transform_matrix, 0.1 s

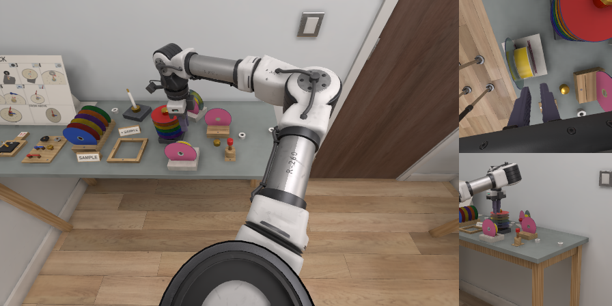R 739 203 173, 0 0 -100, 100 6 0, 16. Base. Camera 247 6 619, 65 5 -76, 8 -100 0
matrix: -0.063 0.998 0.003 0.739 0.998 0.063 0.002 0.203 0.002 0.003 -1.000 0.173; gripper: 0.016
base: 0.000 0.000 0.000

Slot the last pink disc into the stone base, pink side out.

matrix: -0.068 0.998 0.005 0.797 0.998 0.068 0.001 0.171 0.001 0.005 -1.000 0.172; gripper: 0.019
